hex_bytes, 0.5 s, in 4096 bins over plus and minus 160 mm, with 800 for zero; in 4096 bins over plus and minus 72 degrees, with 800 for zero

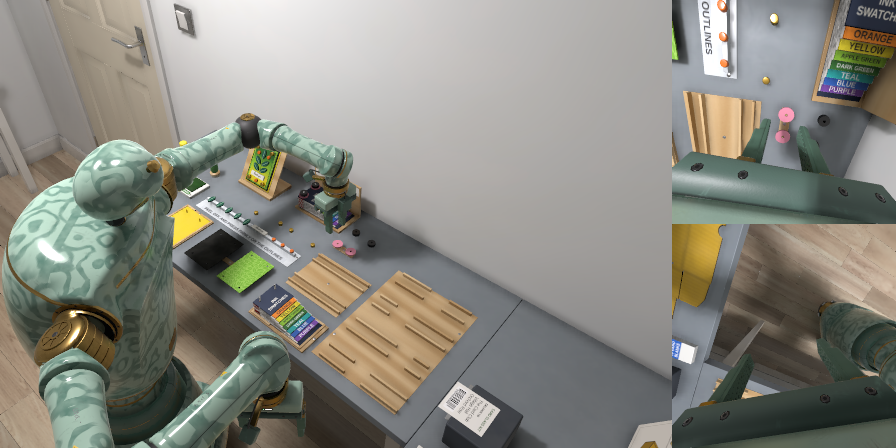R -111 938 491, 0 100 -1, -100 0 2, 88. L 1 1011 1120, 0 100 1, 72 0 69, 38. Base. Camera 1096, 0 67 74, 100 0 0

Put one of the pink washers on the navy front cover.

8008008008008008003437E08319897FB7FB7B5A87800800800
